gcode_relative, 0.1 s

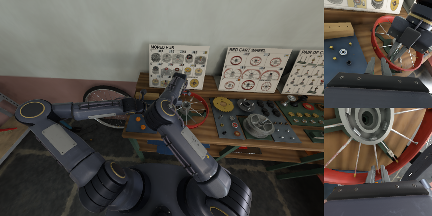R 480 -13 79, -36 14 -92, -86 -44 27, 15. L 479 72 108, 49 -54 -68, -47 -82 32, 18. Base. Head 5 52. Camera 48 8 679, 61 5 -79, 9 -100 0

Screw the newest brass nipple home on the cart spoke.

T1 G91 G1 X4.5 Y-1.1 Z8.7 A0.2 B-0.2 C-0.7 S18.9
T2 G91 G1 X5.9 Y3.9 Z4.6 A-4.2 B5.2 C3.4 S17.8
